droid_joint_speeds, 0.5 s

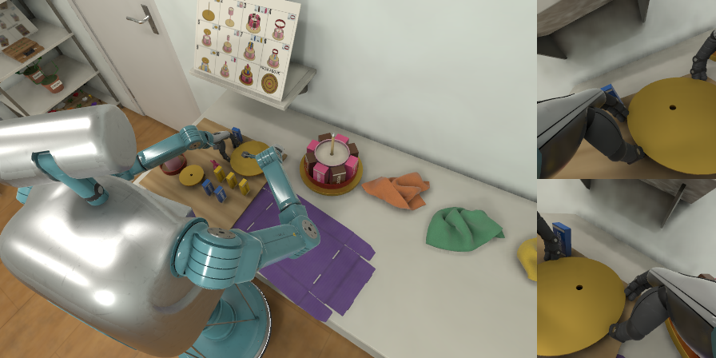R joints 42 22 -50 86 20 -60 60, 564 -87 31, 1 30 -95, 100 -9 -2, 58, tips 14 11 124, 20 85 125, 4 83 125. L joints 40 20 -47 86 20 -60 56, 563 87 30, 1 -31 -95, -100 -8 2, 58, tips 13 -10 124, 21 -83 125, 4 -83 125. Torso joints 319. Base. Camera -52 -476 990, 47 32 -83, 40 -91 -12

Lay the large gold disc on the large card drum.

[0.07, 0.02, 0.05, 0.23, 0.06, -0.27, 0.02, 0.46, 0.002, 0.014, 0.000, 0.000, -0.005, 0.000, 0.000, -0.006, 0.000, 0.06, 0.07, 0.07, 0.26, 0.09, -0.26, 0.01, 0.40, 0.004, -0.002, 0.000, 0.000, 0.000, 0.000, 0.000, 0.000, 0.000, 0.000, 0.000, 0.000, 0.000]
